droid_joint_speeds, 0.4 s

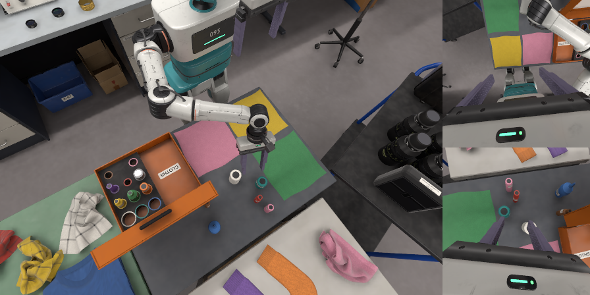R joints 101 20 -101 74 -100 81 76, 632 -147 989, 35 -16 -92, -37 -93 2, 65. L joints 151 -5 -113 45 -27 115 -128, 373 -9 1339, 0 0 -100, 0 -100 0, 128. Torso joints 363. Base. Camera 758 -439 1849, -29 26 -92, 58 81 5

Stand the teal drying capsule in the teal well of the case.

[-0.23, -0.35, 0.04, -0.72, 0.06, -0.21, -0.56, 0.49, 0.00, 0.00, 0.00, 0.01, 0.00, -0.01, 0.00, 0.00, 0.002, 0.000, 0.000, 0.000]
